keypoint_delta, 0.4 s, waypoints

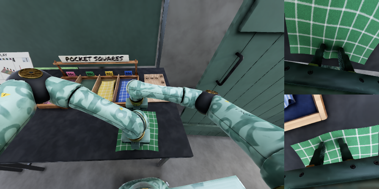R -27 501 312, 0 100 1, 100 0 -1, 34. L -24 501 145, 0 100 0, 100 0 -3, 34. Base. Head -8 47. Camera 1315, 0 73 68, 100 0 0

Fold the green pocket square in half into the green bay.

R501503500505501501496501501 L499502501496500499505500498 B499500500 E500500
